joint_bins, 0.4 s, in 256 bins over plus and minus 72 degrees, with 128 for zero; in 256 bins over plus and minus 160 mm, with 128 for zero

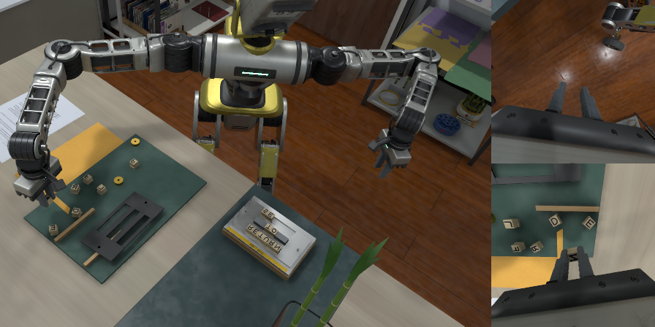R joints 96 78 -101 79 -88 86 -67, 418 -529 82, 0 0 -100, 92 -39 0, 17. L joints 77 100 -73 128 -86 92 -54, 280 399 120, 0 0 -100, -99 -14 0, 28. Torso joints 302. Base. Camera 1073 -147 1075, -63 11 -77, 2 99 13

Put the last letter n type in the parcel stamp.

133 121 125 155 130 129 167 31 128 128 128 128 128 128 128 65 128 128 128 128
